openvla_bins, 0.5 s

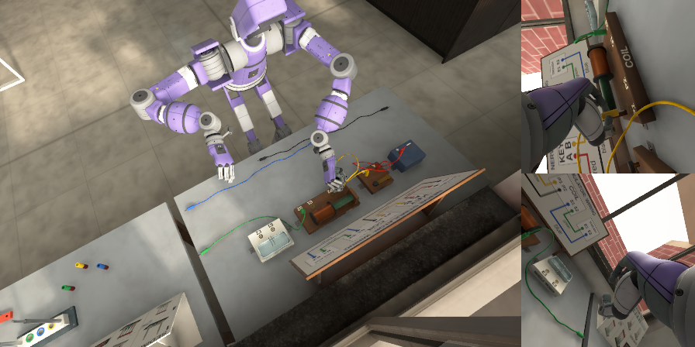R -128 28 1038, -4 91 41, 49 37 -79, 13, tips 17 27 107, 17 67 108, 6 43 74, -10 40 66. L 348 51 1155, 83 54 16, 45 -81 38, 2, tips 19 -34 106, 19 -57 108, 6 -45 62, -10 -43 56. Base. Camera 1158, -12 -45 -88

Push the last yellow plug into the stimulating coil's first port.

128 128 128 128 128 128 35 128 128 128 128 128 128 128 128 128 128 128 128 130 133 138 129 130 127 0 128 128 128 128 128 128 128 128 128 128 128 128 128 128 128
